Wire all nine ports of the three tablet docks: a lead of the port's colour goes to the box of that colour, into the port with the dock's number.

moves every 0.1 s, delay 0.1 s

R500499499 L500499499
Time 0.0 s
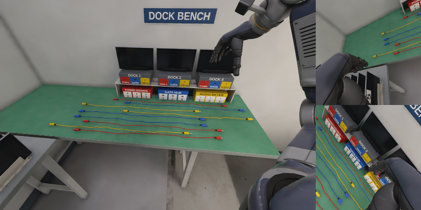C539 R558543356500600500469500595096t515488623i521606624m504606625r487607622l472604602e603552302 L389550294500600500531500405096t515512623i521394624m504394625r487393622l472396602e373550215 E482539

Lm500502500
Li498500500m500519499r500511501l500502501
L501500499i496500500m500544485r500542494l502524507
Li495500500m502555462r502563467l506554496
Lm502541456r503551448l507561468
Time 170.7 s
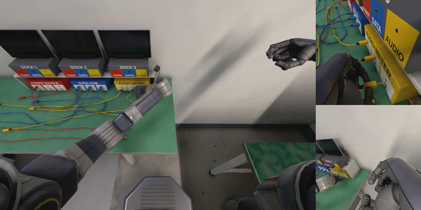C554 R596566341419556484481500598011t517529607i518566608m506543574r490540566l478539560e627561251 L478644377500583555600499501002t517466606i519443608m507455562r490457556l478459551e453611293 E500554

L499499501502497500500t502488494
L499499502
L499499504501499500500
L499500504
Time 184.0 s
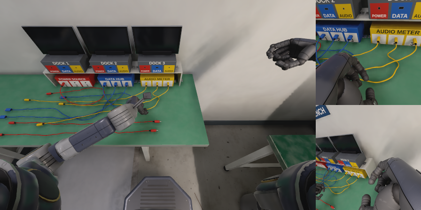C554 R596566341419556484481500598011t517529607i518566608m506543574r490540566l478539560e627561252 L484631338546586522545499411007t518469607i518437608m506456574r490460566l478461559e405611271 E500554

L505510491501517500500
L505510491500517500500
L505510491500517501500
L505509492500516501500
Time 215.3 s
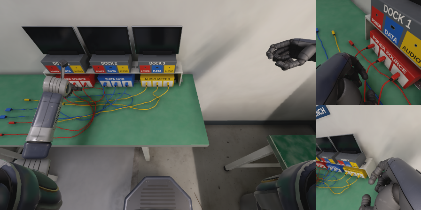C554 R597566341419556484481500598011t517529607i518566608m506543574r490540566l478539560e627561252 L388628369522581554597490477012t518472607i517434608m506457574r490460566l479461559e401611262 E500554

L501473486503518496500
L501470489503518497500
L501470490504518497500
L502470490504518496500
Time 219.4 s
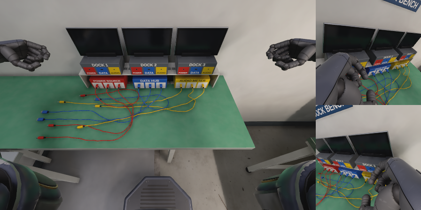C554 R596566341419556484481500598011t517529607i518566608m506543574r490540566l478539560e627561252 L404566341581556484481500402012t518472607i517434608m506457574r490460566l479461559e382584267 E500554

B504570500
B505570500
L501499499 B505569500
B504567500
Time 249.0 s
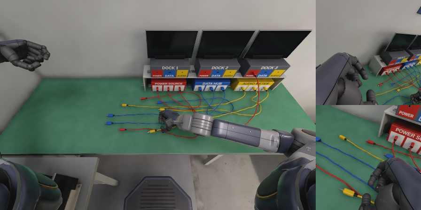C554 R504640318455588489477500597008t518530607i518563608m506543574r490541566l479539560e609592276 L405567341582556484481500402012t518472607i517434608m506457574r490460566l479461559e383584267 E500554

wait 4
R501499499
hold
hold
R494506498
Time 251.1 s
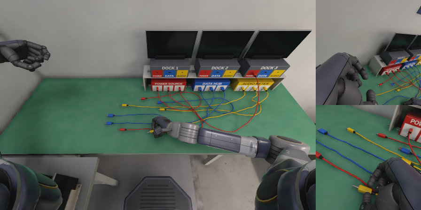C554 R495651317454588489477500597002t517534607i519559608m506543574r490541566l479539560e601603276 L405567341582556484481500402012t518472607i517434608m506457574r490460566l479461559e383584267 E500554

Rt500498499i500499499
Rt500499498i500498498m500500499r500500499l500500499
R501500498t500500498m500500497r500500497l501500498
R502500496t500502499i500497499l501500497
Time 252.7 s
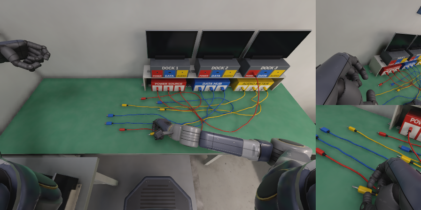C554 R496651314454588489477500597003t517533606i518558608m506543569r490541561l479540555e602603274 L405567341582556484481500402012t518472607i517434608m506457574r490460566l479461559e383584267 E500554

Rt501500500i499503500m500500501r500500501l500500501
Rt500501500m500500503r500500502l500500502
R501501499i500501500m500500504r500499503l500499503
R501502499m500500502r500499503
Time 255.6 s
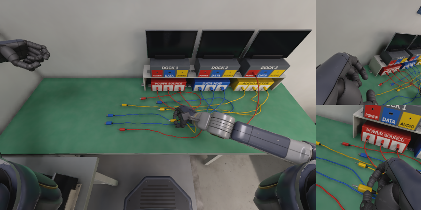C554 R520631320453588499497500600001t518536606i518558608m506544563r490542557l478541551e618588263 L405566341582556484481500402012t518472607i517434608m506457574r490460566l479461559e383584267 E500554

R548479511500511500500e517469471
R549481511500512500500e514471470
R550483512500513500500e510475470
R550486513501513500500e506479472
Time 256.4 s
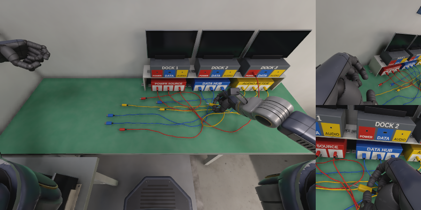C554 R566617333456588518537500593001t518536606i518558608m506545562r490542556l478542551e628567238 L405566341581556484481500402012t518472607i517434608m506457574r490460566l479461559e383584267 E500554

R552495512500515500500e499495489
R551495513501515500500e499496493
R551496513501515500500e500496495
R552495513500515500500
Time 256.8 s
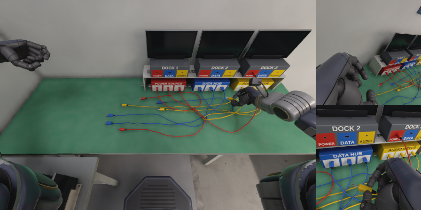C554 R589615339461588527557500582001t518536606i518558608m506545562r490542556l478542551e627564232 L405566341581556484481500402012t518472607i517434608m506457574r490460566l479461559e383584267 E500554

R551495512500515500500
R551495512500515499500e501497504
R551495512500516499500e501497509
R551495513500516499500e501499512
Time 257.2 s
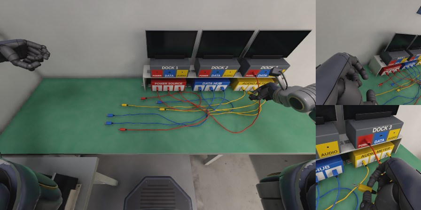C554 R612613345469588535575500567001t518536606i518558608m506545562r490542556l478542551e627562232 L405566341581556484481500402012t518472607i517434608m506457574r490460566l479461559e383584267 E500554

R550495513500515500500e501500514
R551495513500515500500e501498516
R551495513501515500500e501497518
R551495512501515499500e501496519
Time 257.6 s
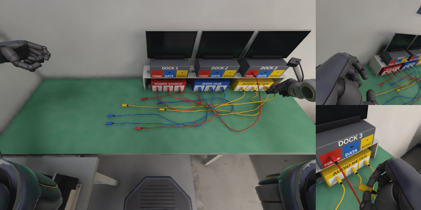C554 R632612351476588541587501550001t519535606i518558608m506545562r490542556l478542551e628562238 L405567341581556484481500402012t518472607i517434608m506457574r490460566l479461559e383584267 E500554

R550495512500515499500e500497524
R549494514500516499500e498500526
R542497515500516499500e497499531
R531502517500515500500e495501533
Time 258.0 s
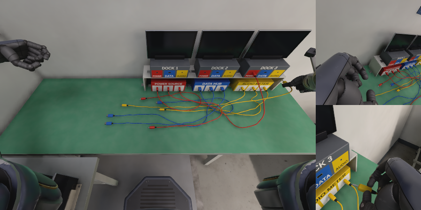C554 R657610358488588546597500526001t519535606i518558608m506545562r490542556l478542551e628561247 L405567341581556484481500402012t518472607i517434608m506457574r490460566l479461559e383585267 E500554

R519504519500514500500e494502534
R508506520500513499500e492500534
R502507519500512499500
R500505519501511499500
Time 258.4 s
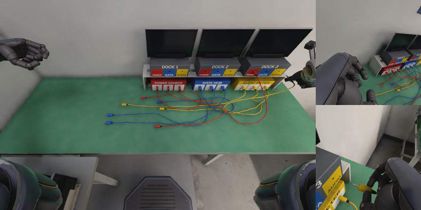C554 R664610367497588547600500506001t519535606i518558608m506545562r490542556l478542551e625560261 L405565341581556484481500402012t518472607i517434608m506457574r490460566l479461559e382584267 E500554

R499508516500510500500
R499506514500508500500
R499504510500506499500
hold
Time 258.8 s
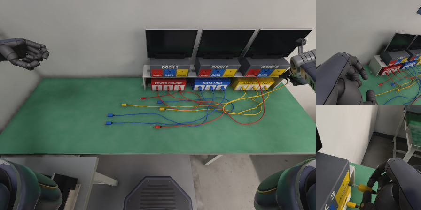C554 R664614374504588547600500492001t519535606i518558608m506545562r490542556l478542551e621561273 L405565341581556484481500402012t518472607i517434608m506457574r490460566l479461559e383583267 E500554

hold
hold
hold
hold
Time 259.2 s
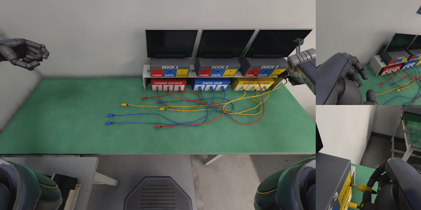C554 R664614375505588547600499491001t519535606i518558608m506545562r490542556l478542551e620562276 L405565341581556484481500402012t518472607i517434608m506457574r490460566l479461559e383584267 E500554

hold
R499499499
R498499499
R499499499
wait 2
R500500500500498501500
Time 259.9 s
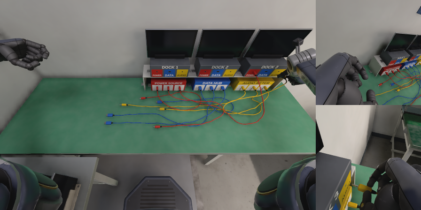C554 R664614375505588547600499491001t519535606i518558608m506545562r490542556l478542551e619562276 L405565341581556484481500402012t518472607i517434608m506457574r490460566l479461559e383583267 E500554

R500500501500497501500
R500499500500497500500
R499499501500496500500
R499499501500496500500
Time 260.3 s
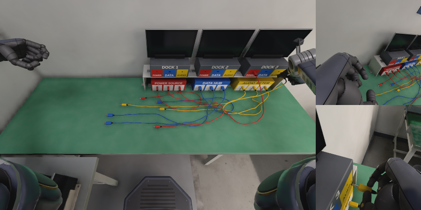C554 R664614375503588547600500494001t519535606i518558608m506545562r490542556l478542551e620562275 L405565341581556484481500402012t518472607i517434608m506457574r490460566l479461559e383583267 E500554

R499499501499497500500
R499499503499498500500
R499499505500498500500
R500499504
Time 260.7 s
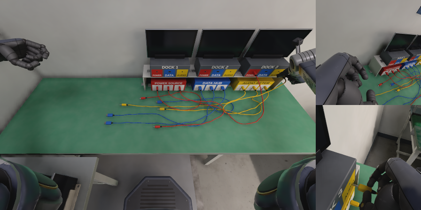C554 R664614376501589546600500499001t519535606i518558608m506545562r490542556l478542551e619562276 L405565341581556484481500402012t518472607i517434608m506457574r490460566l479461559e383583267 E500554

R500499504
hold
hold
hold
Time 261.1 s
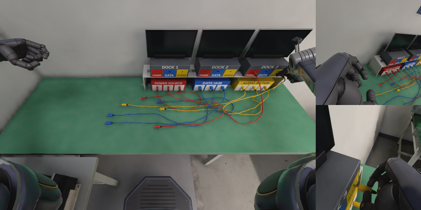C554 R664614378500589546600500500001t518535606i518558608m506545562r490542556l478542551e618563278 L405565341581556484481500402012t518472607i517434608m506457574r490460566l479461559e383583267 E500554

hold
Rt501518489i504482488m500500501r500501500
R499499500t502521486i505479485
R499499502t502522485
R499499504i505478484
R499499505500501500500
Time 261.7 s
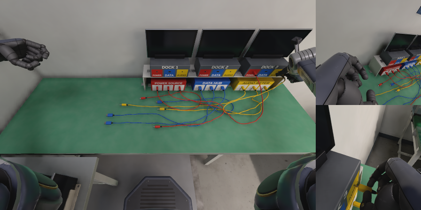C554 R664614379500589546600500500001t518536606i518558608m506545563r490543556l478542551e618563278 L405565341581556484481500402012t518472607i517434608m506457574r490460566l479461559e383583267 E500554

R498499506500502501500
R498499506
R497498507
R497499508500501500500
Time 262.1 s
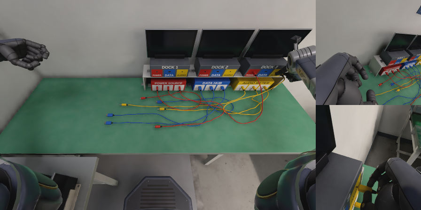C554 R664614381500589546600501497001t517536606i518558608m506545563r490543556l478542551e616563281 L405565341581556484481500402012t518472607i517434608m506457574r490460566l479461559e383583267 E500554

R497499508
R497499507
hold
hold
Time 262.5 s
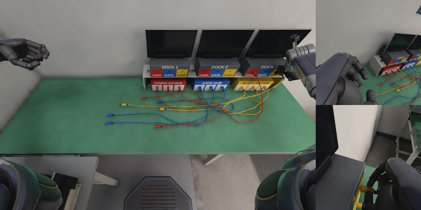C554 R664614382501589546600501496001t515536606i518558609m506545563r490543556l478542551e615563284 L405565341581556484481500402012t518472607i517434608m506457574r490460566l479461559e383583267 E500554

hold
hold
R500499499500500500500
hold
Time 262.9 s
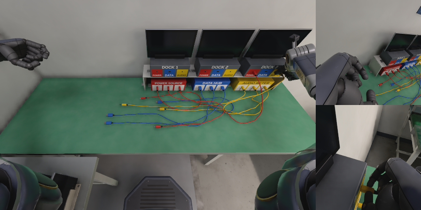C554 R664614382501589546600501496001t515536606i518558609m506545563r490543556l478542551e614563284 L405565341581556484481500402012t518472607i517434608m506457574r490460566l479461559e383583267 E500554

hold
hold
R500499499
hold
hold
hold
Rt506522486m500500499
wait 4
Rt504513493i503487492
Rt500501499i500498499
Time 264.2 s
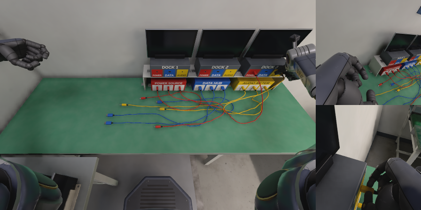C554 R664614382501589546600501496001t516536606i519558609m506545562r490543556l478542551e615563283 L405565341581556484481500402012t518472607i517434608m506457574r490460566l479461559e383583267 E500554

Rt500499500i500501500
Rt500497500i500503500
Rt500496500i500504500
Rt501494500i500507499m500499502r500499502l500499501
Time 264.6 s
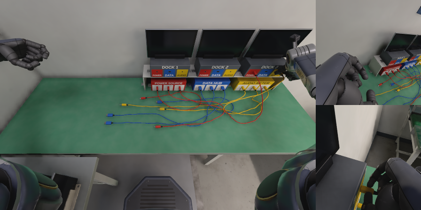C554 R664614382501589546600501496003t515534607i518559609m506545562r490543556l478542551e615563283 L405565341581556484481500402012t518472607i517434608m506457574r490460566l479461559e383583267 E500554

Rt501494501m500499507l500498504
Rt501497500i499503499m500498507r500498506l501497504
Rm500499507r500499504l501499505
Rm500500505
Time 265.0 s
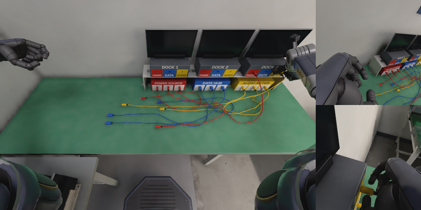C554 R664614382501589546600501496012t516528607i518566608m506544567r490542558l478540553e615563283 L405565341581556484481500402012t518472607i517434608m506457574r490460566l479461559e383583267 E500554

Rt501501500m500501504r500500502l500500503
Rr500500502
R499500497r500500502l500500502
R498499494r500500502
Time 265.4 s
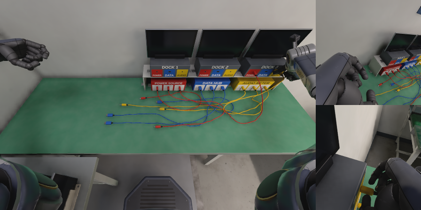C554 R664614382501589546600501496012t517528607i517566608m506544573r490541563l478539557e615563283 L405565341581556484481500402012t518472607i517434608m506457574r490460566l479461559e383583267 E500554

R498498490501499500500m500500501r500500502
R499494486l501500501
R500490481500498501500r500499501
R500484476500496501500
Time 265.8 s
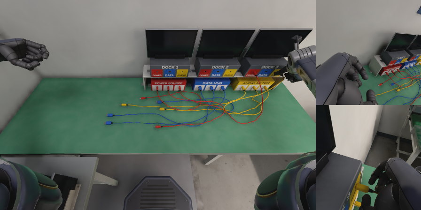C554 R663613378501589546600501497011t517529607i517566608m506544574r490541565l478540559e618562278 L405565341581556484481500402012t518472607i517434608m506457574r490460566l479461559e383583267 E500554

R501483471500491500500
R501487467500486500500e516495457
R496492466500482500500e513499453
R486496468500481500500e509502453
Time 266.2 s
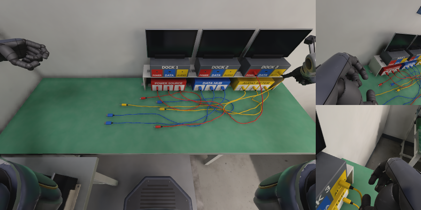C554 R663607367495589546600501510011t517529607i517566608m506544574r490540566l479539560e625560262 L405566341581556484481500402012t518472607i517434608m506457574r490460566l479461559e383584267 E500554

R473499473501482501500e506503461
R459502481500485501500e503503471
R450503488500488500500e501503481
R447504492500490500500e500504486
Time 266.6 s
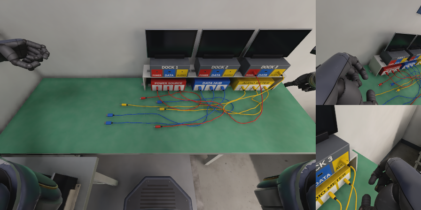C554 R654606356484588544595501533011t517529607i517566608m506544574r490540566l479539560e628561245 L405566341581556484481500402012t518472607i517434608m506457574r490460566l479461559e382584267 E500554

R447506492500490501500e500503489
R447506492500490501500
R448504492500490500500
R448505492500490500500e499505500
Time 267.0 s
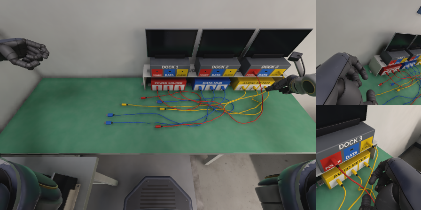C554 R631608352477588541588501547011t517529607i517566608m506544574r490540566l479539560e628562239 L405565341581556484481500402012t518472607i517434608m506457574r490460566l479461559e383583267 E500554

R447506492500490500500e500503501
R447505493500490501500e500504505
R448505493500490501500e499506510
R448505493500490500500e499506513
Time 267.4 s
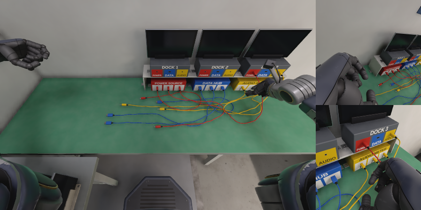C554 R605611349471588537579501561011t517529607i517566608m506544574r490540566l479539560e628565240 L405566341581556484481500402012t518472607i517434608m506457574r490460566l479461559e383584267 E500554

R447506492500490500500e499507515
R447505492500490500500e498508519
R447505492500490500500e498509521
R447505493500490500500e496510526
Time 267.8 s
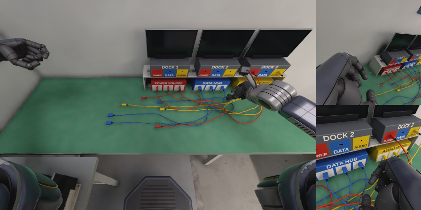C554 R581613346466588532569500572011t517529607i517566608m506544574r490540566l479539560e627568246 L405565341581556484481500402012t518472607i517434608m506457574r490460566l479461559e383583267 E500554

R448505493500490500500e494510529
R448505492500490501500e492509531
R448505492500490501500e488509535
R447505493500490500500e486511538
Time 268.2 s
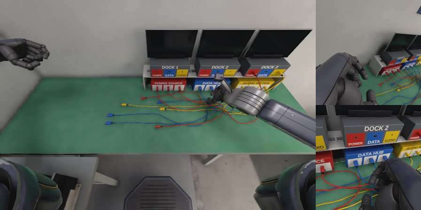C554 R558616342461588526557501582011t517529607i517566608m506544574r490540566l479539560e625572258 L405566341581556484481500402012t518472607i517434608m506457574r490460566l479461559e383583267 E500554

R447505493500490500500e482511540
R447505492500490500500e479510540
R448505492500490500500e476510539
R448506492500490500500e472511538
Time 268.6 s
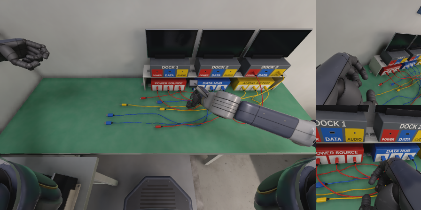C554 R534618339458588520544501590011t517529607i517566608m506544574r490540566l479539560e617577275 L405566341581556484481500402012t518472607i517434608m506457574r490460566l479461559e383583267 E500554

R448505493500490500500e468508538
R448505493500490501500e465507535
R448505493501491501500e463507532
R448505492501490500500e461506530
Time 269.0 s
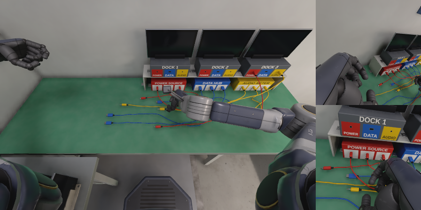C554 R514620336456589514532501595011t517529607i517566608m506544574r490540566l479539560e603581292 L405566341581556484481500402012t518472607i517434608m506457574r490460566l479461559e383584267 E500554

R448506492500490500500e459506526
R449508493500491501500e458506522
R449510493501492501500e457506518
R450513493501493500500e456508515
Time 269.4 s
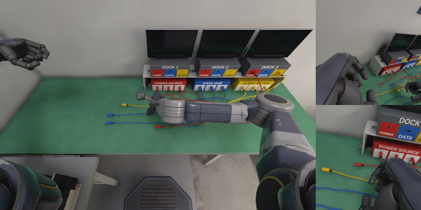C554 R487624333454588507516501599011t517529607i517566608m506544574r490540566l479539560e585583304 L405565341581556484481500402012t518472607i517434608m506457574r490460566l479461559e383583267 E500554

R451516493500494500500e456508511
R452519493500495501500e456508507
R453520493500495501500e457507504
R456519494500495500500e459507501
